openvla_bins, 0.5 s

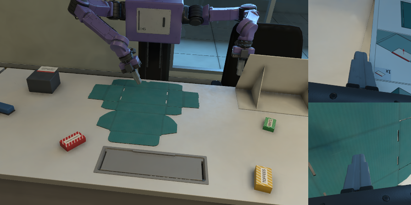R -77 -108 1413, 41 80 44, 91 -30 -30, 0. L 412 -145 1354, -7 95 31, 99 11 -10, 0. Base. Camera 1483, 4 -84 -55

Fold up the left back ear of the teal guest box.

128 128 128 128 128 128 0 117 127 129 128 128 128 0 128 128 128
